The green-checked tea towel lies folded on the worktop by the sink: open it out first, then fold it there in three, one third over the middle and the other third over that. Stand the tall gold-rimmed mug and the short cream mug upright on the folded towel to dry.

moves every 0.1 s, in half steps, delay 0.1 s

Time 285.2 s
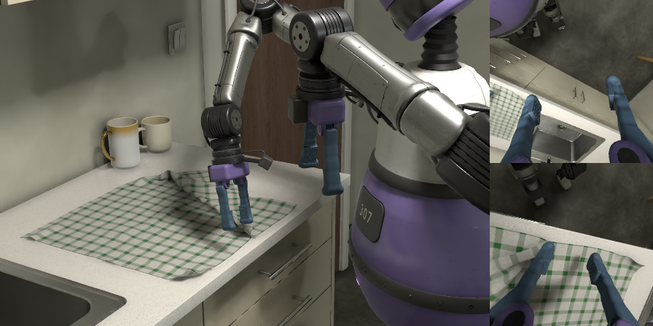C521 R494678635512595472447482417052e510577710 L527612528500600500523500403100e570583466

hold
R500500500
hold
R498500501
R495500507
R488496516504502503500
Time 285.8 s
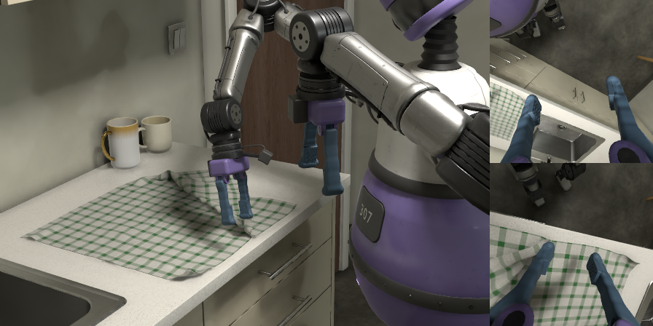C521 R494676635512595472447482417052e511577711 L527612528500600500523500403100e570583466

R479494525506502506500
R474492532507502508500e515484507
R468490542507502508500e521480509
R464486551508504510500e526480513
R460482561509504513500e530482518
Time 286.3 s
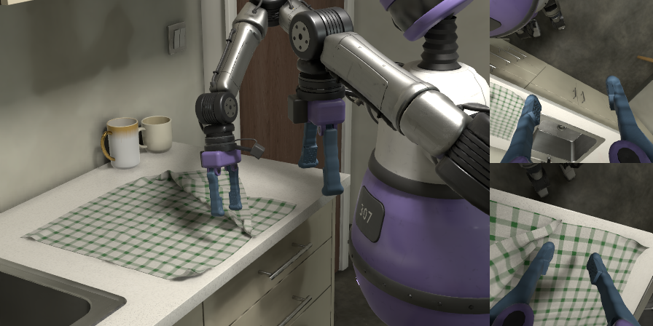C521 R487674644506597476446483418052e515574714 L527612528500600500523500403100e570583466

R458478569511504512500e536478519
R459476575513506511500e538482520
R458474582514508513500e542482523
R460470590514508513500e546482525
R466468596514508513500e551486527
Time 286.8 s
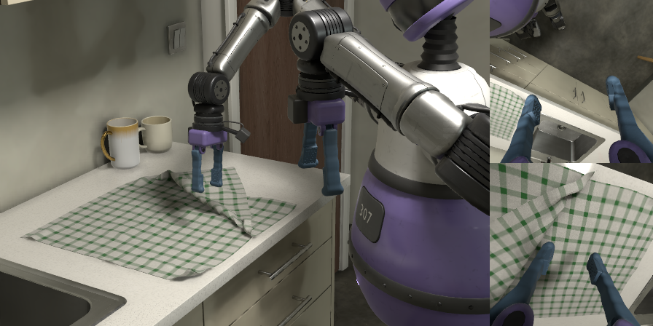C521 R476667665493599487443485419052e525570720 L527612528500600500523500403100e570584466

R472468602513508511500e554490528
R475468605512510509500e554494528
R483470607512510509500e554498528
R492474610511510508500e557504528
R499476606510510506500e554510528
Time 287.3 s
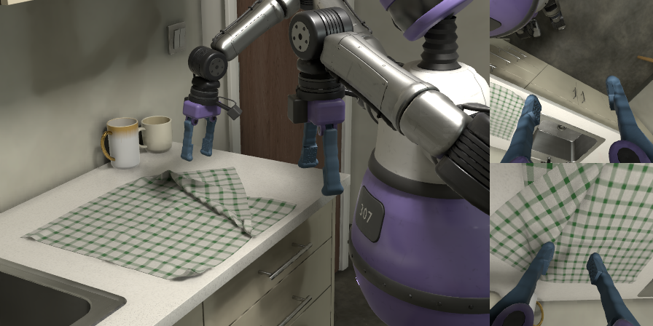C521 R470659693483599498438488423052e540568728 L527612528500600500523500403100e570583466

R507482604511508503500e554516528
R514488600508508502500e551520527
R519496592506508499500e548526526
R522504586505506497500e544532526
R524510578503504496500e539538525
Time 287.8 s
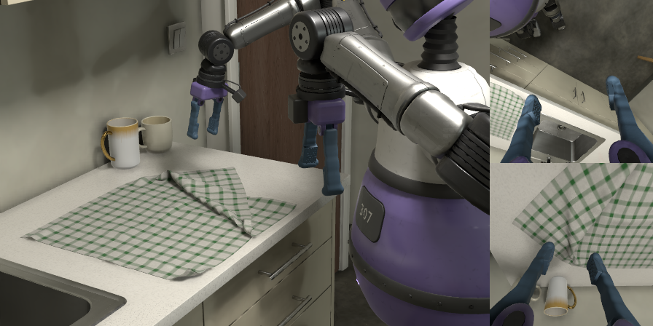C521 R473656720481598505432491427052e555574736 L527612528500600500523500403100e570583466

R527516570503504496500e535538522
R526522561502502495500e529542520
R526526552501500493500e524544519
R523530542499498494500e520544516
R522530536499498494500e517544514
